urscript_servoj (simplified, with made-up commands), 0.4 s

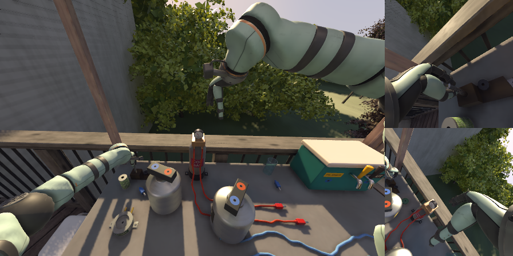R joints 118 73 -76 109 -120 102 -148, 459 -168 505, 0 0 -100, 100 0 0, 81, tips 13 -10 103, 18 89 104, 3 90 105. L joints 69 31 -68 50 64 -58 66, 676 190 98, 0 0 -100, -99 -11 0, 7, tips 13 -29 104, 20 -49 105, 5 -48 105. Torso joints 315. Base. Camera 114 -20 666, 83 -19 -53, -21 -98 1
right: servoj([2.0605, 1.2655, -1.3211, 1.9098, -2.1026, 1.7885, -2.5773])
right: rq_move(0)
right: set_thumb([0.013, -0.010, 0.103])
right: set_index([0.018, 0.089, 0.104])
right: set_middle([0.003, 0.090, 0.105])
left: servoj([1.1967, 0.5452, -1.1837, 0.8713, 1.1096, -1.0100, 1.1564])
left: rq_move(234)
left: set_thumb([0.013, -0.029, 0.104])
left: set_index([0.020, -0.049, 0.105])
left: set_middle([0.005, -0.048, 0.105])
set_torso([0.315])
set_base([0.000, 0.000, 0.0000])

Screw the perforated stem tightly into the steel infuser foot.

left: servoj([1.2064, 0.5611, -1.1763, 0.8980, 1.1226, -1.0372, 1.1655])
left: rq_move(255)
left: set_thumb([0.013, -0.035, 0.103])
left: set_index([0.020, -0.046, 0.104])
left: set_middle([0.005, -0.044, 0.104])
set_base([0.000, 0.000, 0.0001])
